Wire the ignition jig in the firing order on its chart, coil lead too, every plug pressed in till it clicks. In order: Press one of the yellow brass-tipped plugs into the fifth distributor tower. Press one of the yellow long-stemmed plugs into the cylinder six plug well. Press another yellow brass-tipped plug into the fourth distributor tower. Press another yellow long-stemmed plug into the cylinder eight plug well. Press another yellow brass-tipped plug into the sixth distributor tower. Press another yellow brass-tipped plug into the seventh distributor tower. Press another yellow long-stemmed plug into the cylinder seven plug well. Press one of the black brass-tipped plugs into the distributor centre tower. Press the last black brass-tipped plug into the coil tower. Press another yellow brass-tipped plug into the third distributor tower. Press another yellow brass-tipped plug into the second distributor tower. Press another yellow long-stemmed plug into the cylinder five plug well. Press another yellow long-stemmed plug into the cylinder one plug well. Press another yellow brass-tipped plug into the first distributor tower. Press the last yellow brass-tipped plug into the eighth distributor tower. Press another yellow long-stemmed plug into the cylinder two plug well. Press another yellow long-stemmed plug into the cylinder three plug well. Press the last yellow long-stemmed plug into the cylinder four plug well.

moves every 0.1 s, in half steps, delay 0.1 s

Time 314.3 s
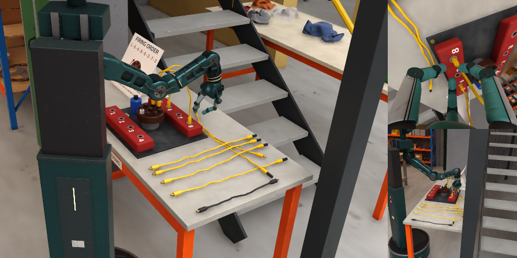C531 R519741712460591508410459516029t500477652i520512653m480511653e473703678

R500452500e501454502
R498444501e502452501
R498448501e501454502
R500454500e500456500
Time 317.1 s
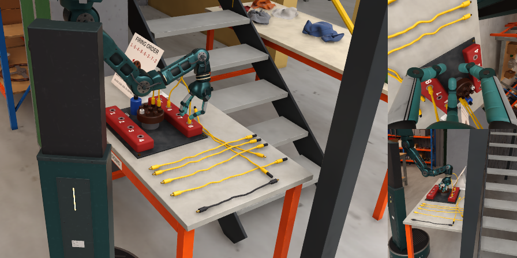C531 R504733678456589487413462532029t500477652i520512653m480511653e457694664

R455550415480506503500
R453550415480504503500
R452550418480504503500
R454546427480504501500
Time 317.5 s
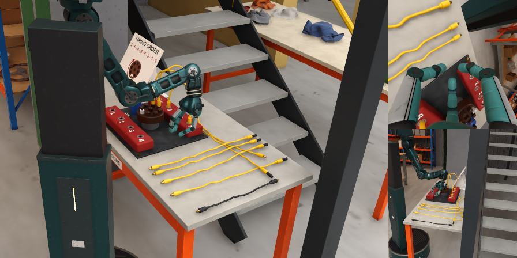C531 R495743660454585476415465540029t500477652i520512653m480511653e447702656

R460544440482504501500
R470536458488502501500
R479526475492500500500
R488516487
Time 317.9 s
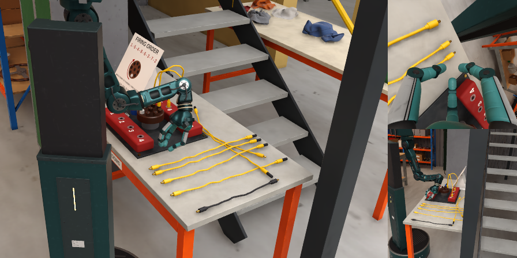C531 R486752647452582468417470546029t500477652i520512653m480511653e438706651

R492510494
hold
hold
R500500500
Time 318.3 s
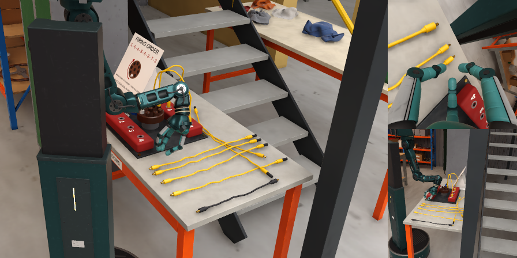C531 R485755645453581466416471547029t500477652i520512653m480511653e436707650

hold
R500500500498500501500
R497508497497502503500
R492518494496502507500
R487532489493504512500
R484542488490504515500
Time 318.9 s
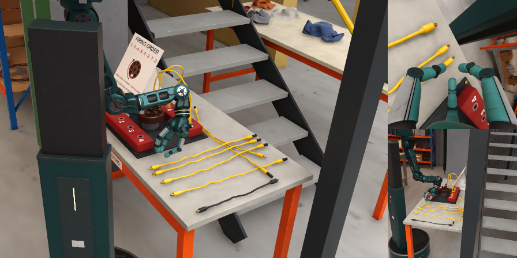C531 R484757644449579464418469548029t500477652i520512653m480511653e436707650

R482544486488504516500
R484540488490504515500
R487532489492502510500
R487526491
